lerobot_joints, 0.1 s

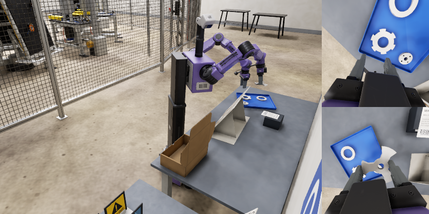R joints 141 18 39 95 -32 -74 102, 548 -143 1013, 18 -11 -98, -54 -84 -1, 69. L joints 124 11 45 93 -38 -66 71, 513 51 899, 6 1 -100, -10 -100 -1, 50. Torso joints 714. Base. Camera -564 -1747 1733, 15 87 -47, 98 -17 0
{"right_j1.pos": 141.0, "right_j2.pos": 18.1, "right_j3.pos": 38.5, "right_j4.pos": 95.4, "right_j5.pos": -32.3, "right_j6.pos": -74.2, "right_j7.pos": 102.4, "right_grip.pos": 74, "left_j1.pos": 123.6, "left_j2.pos": 11.2, "left_j3.pos": 45.4, "left_j4.pos": 93.0, "left_j5.pos": -37.9, "left_j6.pos": -65.8, "left_j7.pos": 71.0, "left_grip.pos": 53, "t1.pos": 714.0, "forward.pos": 0.0, "left.pos": 0.0, "turn_left.pos": 0.0}

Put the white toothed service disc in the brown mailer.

{"right_j1.pos": 150.6, "right_j2.pos": 25.8, "right_j3.pos": 41.5, "right_j4.pos": 100.1, "right_j5.pos": -26.4, "right_j6.pos": -84.5, "right_j7.pos": 95.6, "right_grip.pos": 63, "left_j1.pos": 112.4, "left_j2.pos": 0.5, "left_j3.pos": 48.3, "left_j4.pos": 74.9, "left_j5.pos": -33.0, "left_j6.pos": -71.1, "left_j7.pos": 67.6, "left_grip.pos": 53, "t1.pos": 713.7, "forward.pos": 0.2, "left.pos": 0.0, "turn_left.pos": 0.0}
